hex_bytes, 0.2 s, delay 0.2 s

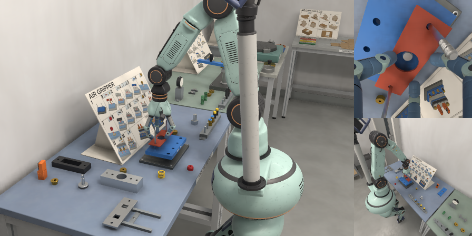R -51 681 1358, -1 100 0, -94 -1 34, 50, tips 0 -33 147, 27 19 146, -28 19 146. Base. Camera 768, 1 41 91, 100 -3 0

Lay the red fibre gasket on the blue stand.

7FE7FE83C800800800C06800800800800800800800800800800800800
